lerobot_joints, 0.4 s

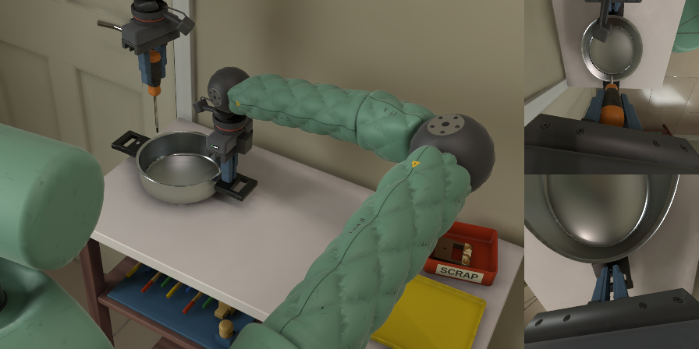R joints 103 11 -108 92 -77 74 -15, 753 151 67, 0 0 -100, 100 3 0, 7. L joints -43 131 46 105 116 -78 121, 749 336 249, 0 1 -100, -98 19 0, 28. Torso joints 546. Base. Camera -202 -455 972, 68 38 -62, 51 -86 4
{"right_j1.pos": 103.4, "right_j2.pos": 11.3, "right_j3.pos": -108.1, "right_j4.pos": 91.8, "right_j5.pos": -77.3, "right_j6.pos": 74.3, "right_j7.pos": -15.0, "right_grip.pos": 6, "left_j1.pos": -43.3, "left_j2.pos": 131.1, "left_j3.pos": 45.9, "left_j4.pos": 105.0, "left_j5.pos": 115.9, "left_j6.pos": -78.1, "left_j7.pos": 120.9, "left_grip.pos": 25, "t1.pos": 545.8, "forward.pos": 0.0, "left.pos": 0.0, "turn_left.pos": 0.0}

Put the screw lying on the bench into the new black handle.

{"right_j1.pos": 103.4, "right_j2.pos": 11.3, "right_j3.pos": -108.1, "right_j4.pos": 91.8, "right_j5.pos": -77.5, "right_j6.pos": 74.1, "right_j7.pos": -15.0, "right_grip.pos": 39, "left_j1.pos": -43.3, "left_j2.pos": 131.1, "left_j3.pos": 45.9, "left_j4.pos": 104.9, "left_j5.pos": 116.0, "left_j6.pos": -78.1, "left_j7.pos": 120.8, "left_grip.pos": 0, "t1.pos": 545.8, "forward.pos": 0.0, "left.pos": 0.0, "turn_left.pos": 0.0}
